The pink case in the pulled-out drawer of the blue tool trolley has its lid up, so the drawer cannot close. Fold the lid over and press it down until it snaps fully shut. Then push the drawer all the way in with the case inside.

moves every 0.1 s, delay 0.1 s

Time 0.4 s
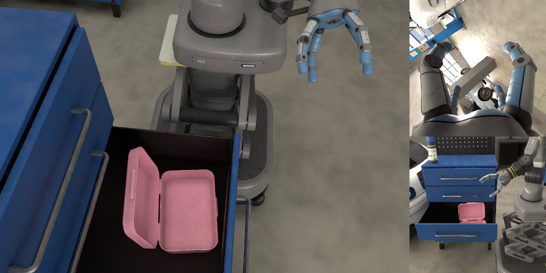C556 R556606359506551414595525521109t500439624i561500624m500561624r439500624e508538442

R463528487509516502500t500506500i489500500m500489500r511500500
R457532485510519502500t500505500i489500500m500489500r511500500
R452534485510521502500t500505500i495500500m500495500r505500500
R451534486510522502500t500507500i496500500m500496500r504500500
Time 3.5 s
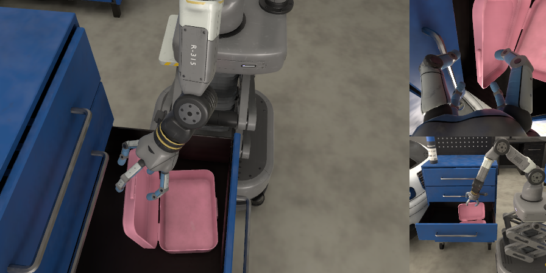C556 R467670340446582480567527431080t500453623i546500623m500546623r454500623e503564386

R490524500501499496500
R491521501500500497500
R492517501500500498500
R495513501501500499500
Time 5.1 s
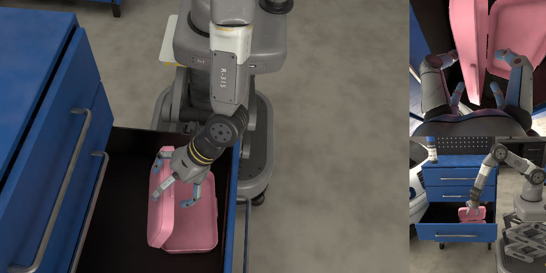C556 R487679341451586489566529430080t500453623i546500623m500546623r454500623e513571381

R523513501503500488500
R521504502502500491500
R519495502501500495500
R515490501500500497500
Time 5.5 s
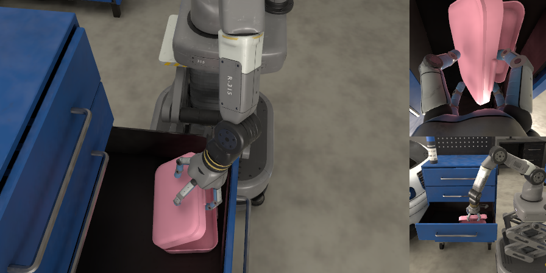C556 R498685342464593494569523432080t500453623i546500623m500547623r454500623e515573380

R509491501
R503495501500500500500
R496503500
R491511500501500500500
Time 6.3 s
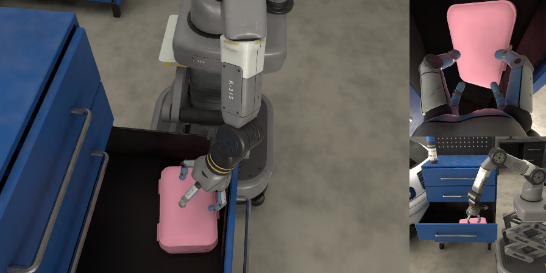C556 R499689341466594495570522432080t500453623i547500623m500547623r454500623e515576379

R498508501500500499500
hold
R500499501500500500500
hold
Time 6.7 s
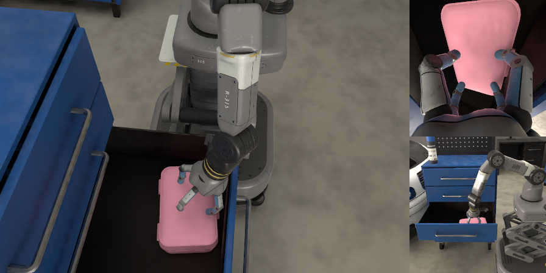C556 R498693342466594496570522432080t500453623i547500623m500547623r454500623e515579377

hold
R499501500
R499503500
R500504501
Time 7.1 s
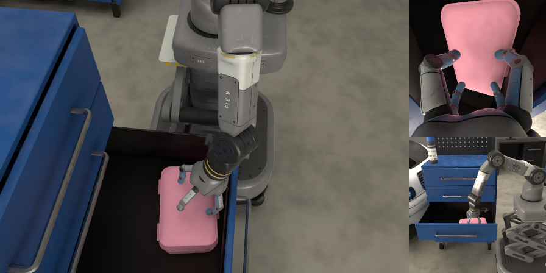C556 R498693342466594496569522432080t500453623i547500623m500547623r454500623e515579377

R500505501
R500504501
R499504500
R499505500
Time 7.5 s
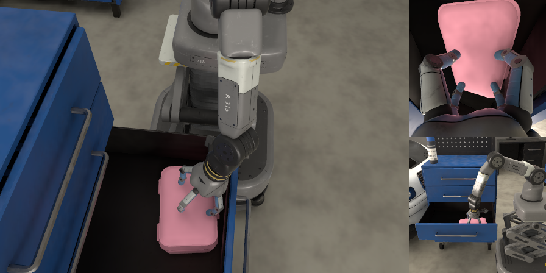C556 R499695342466594496570522432080t500453623i546500622m500547623r454500623e515581376

R499507500i502500501
R499499500
Ri503500502
hold
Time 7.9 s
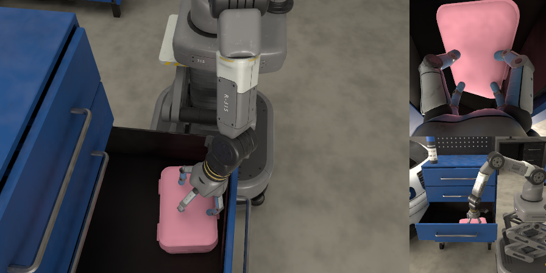C556 R499695342467594496570522432080t500453623i545500622m500547623r454500623e514581376

hold
hold
hold
R499491500499501502500
R500480499498502504500
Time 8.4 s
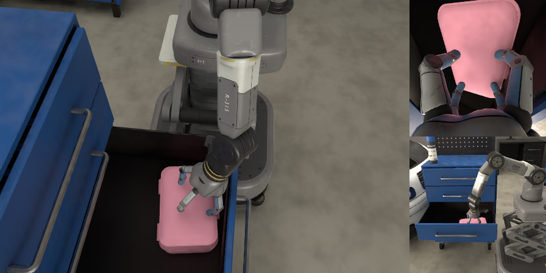C556 R499695342467594496570522432081t500453623i546500623m500547623r454500623e515581376

R507467495495501505500i501500500
R516459491494499506500i499500499
R526460490494494508500
R535467490494489508500i499500500
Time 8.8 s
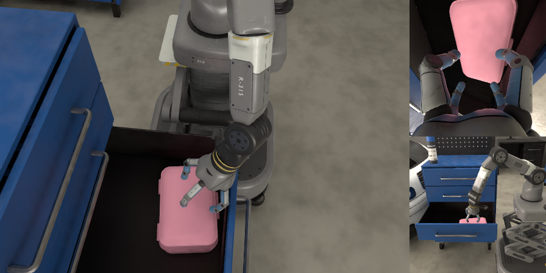C556 R502682339460591491567523430081t500453623i548500623m500547623r454500623e519572381

R542481490494486507500
R546496491495485505500
R542511493498484504500
R536521496499483504500
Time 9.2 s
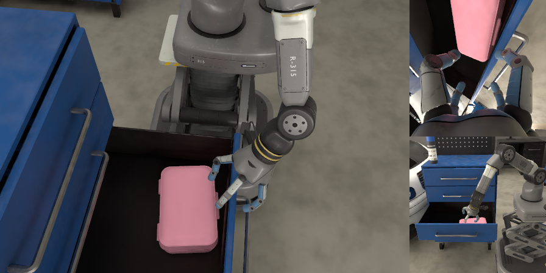C556 R520673334454585475577525442081t500453623i547500623m500547623r454500623e531569386

R534528498500482503500
R532531499500482502500
R524529500501486501500
R514525501501490500500
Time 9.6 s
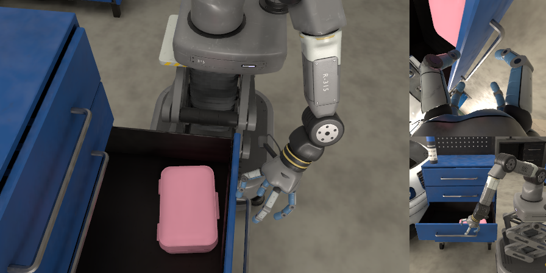C556 R535685332457583463589530464081t500453623i547500623m500547623r454500623e541580385

R499518502501495501500
R486512502500500502500
R482505502499503501500
R482501502499503500500
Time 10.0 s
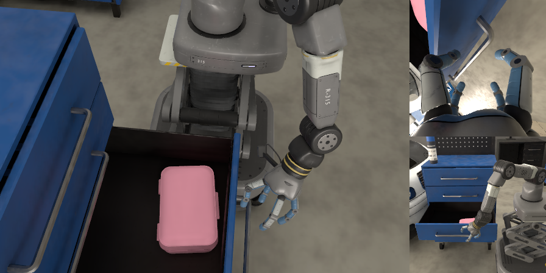C556 R536694333459582461590532472081t500453623i547500623m500547623r454500623e543587383

R477499502500504501500
R467501502501505502500t500496501
R458502503501506503500t500493501
R451501504502507504500t500492501
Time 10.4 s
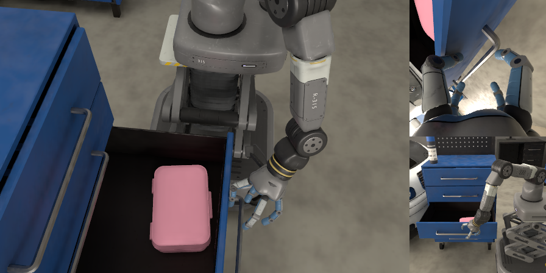C556 R527695333455581463588534467075t500459622i547500623m500547623r454500623e539587381

R448501505502507504500t500491501
R448501505502508504500t500490501
R448500505501509503500t500490501
R448499504500510502500t500490500
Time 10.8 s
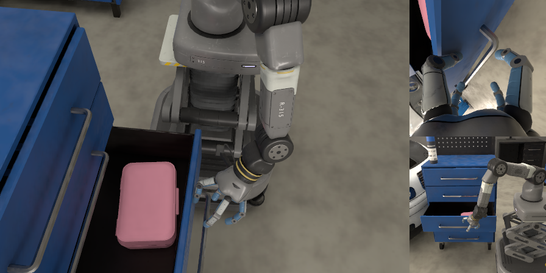C556 R505696335447580471582539459076t500457623i547500623m500547623r454500623e528587377

R448499504500510502500t500489500
R448499504499510502500
R448499503498510502500t500490500
R448499503498511502500
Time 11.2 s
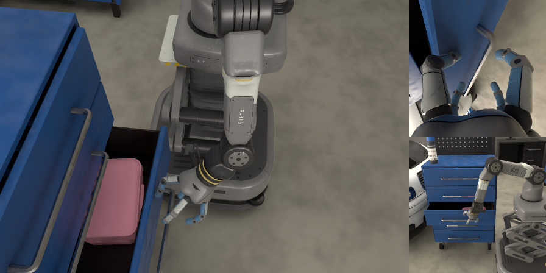C556 R484696336441578478575541448079t500454623i547500623m500547623r454500623e515588374

R451499504498510502500
R457499504498508502500
R465498503498506501500t500493499
R473498502498505501500t500494499
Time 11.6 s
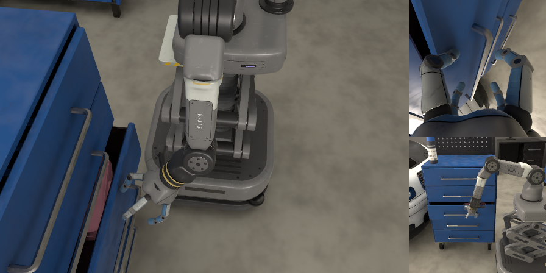C556 R463696337437576485566542437083t500451624i547500623m500547623r454500623e502590374

R481499502t500496499
R487499502499502500500t500497500
R492498501t500498500
Rt500498500
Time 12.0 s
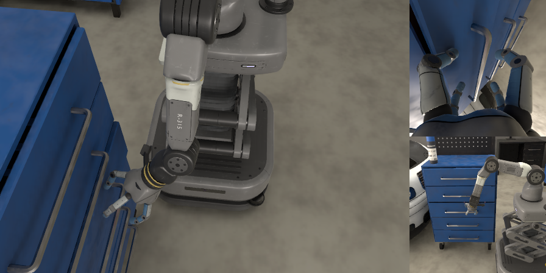C556 R455696338436575486562541433084t500450623i547500623m500547623r454500623e497591374

Rt500499500
hold
Rt500502501
Rt500504501
R498499501t500504500
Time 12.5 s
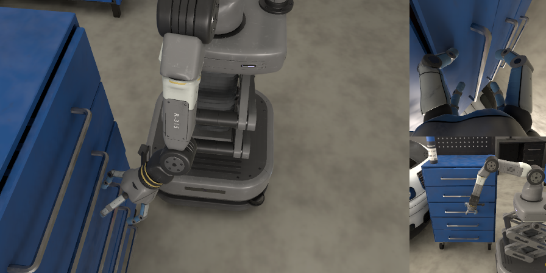C556 R454696338436575487562540432084t500450623i547500623m500547623r454500623e496591375

R495499501
R494499501
R494500501
R494499501
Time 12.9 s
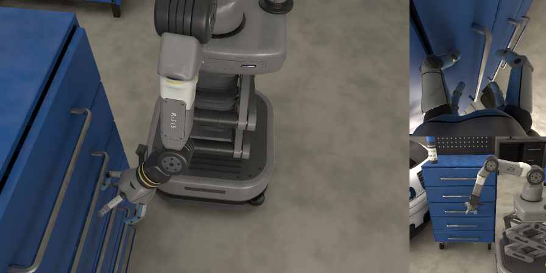C556 R452696338436575486562540433080t500454623i547500623m500547623r454500623e495591375

R494499501
R493499501t500497501
R492499501t500495501
R491499500t500492501
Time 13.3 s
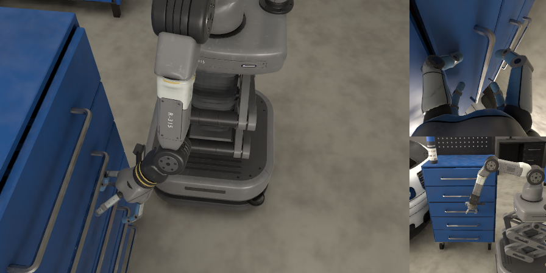C556 R451696338436575487561541432074t500459622i547500623m500547623r454500623e494591375

R500500500500500500500t500489501
R501500499t500486502
Rt500486501
hold
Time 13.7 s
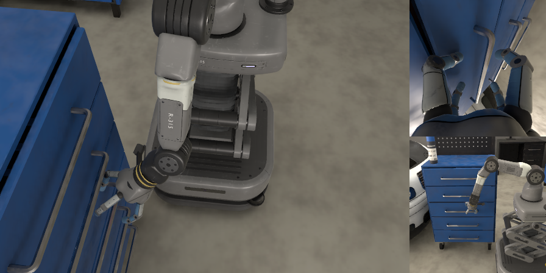C556 R451696338435575488561541432075t500458623i547500623m500547623r454500623e494591375

R497499501t500487500
Rt500486500
R498498501t500479499i505500500m500505500r494500500
R505498500t500464496i517500500m500517500r482500500
R514497499t500454490i524500500m500523500r477500500
R524493499i520500499m500520499r480500499
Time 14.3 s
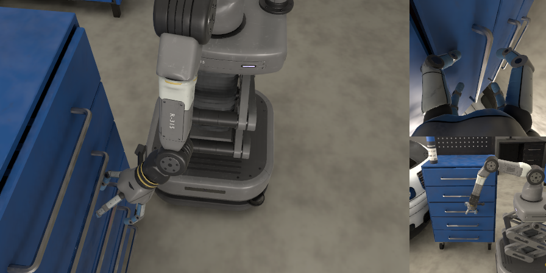C556 R453696338436575487561541432090t500449624i553500624m500553624r447500624e495591375

R532489498t500476491m500511499r489500499
R538485497500499500500t500501502
R538482496t500512507
R533482497t500513507
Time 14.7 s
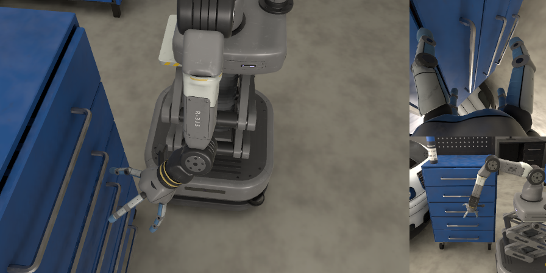C556 R466692337435575487561541432126t500413616i572500623m500572623r427500623e505587374

R526484498t500509504
R517488499
R509493500
R504496500
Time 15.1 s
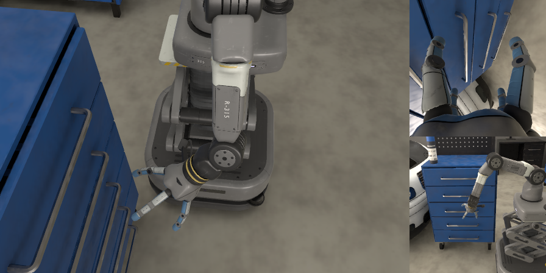C556 R478685335435575487561541433126t500427623i572500623m500573623r427500623e513582376

hold
hold
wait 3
R498499501
hold
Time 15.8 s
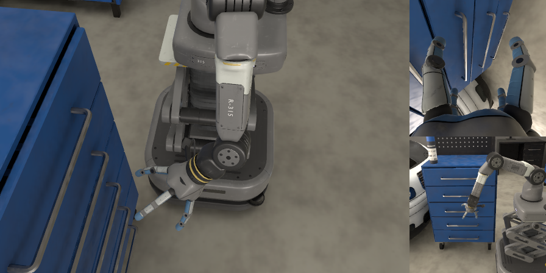C556 R479685335435575487562541433126t500427623i572500623m500573623r427500623e514582376

hold
hold
hold
hold
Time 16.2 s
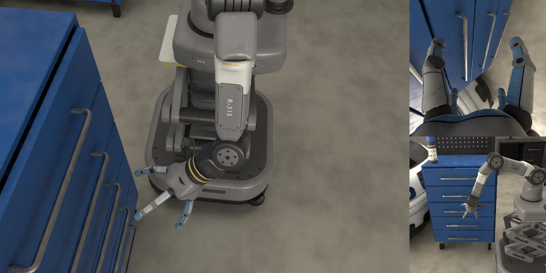C556 R479685335435575487561541433126t500427623i572500623m500573623r427500623e513582376

hold
hold
hold
hold
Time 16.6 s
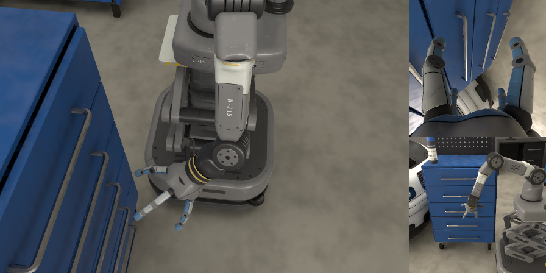C556 R479685335435575487561541433126t500427623i572500623m500573623r427500623e513582376

done
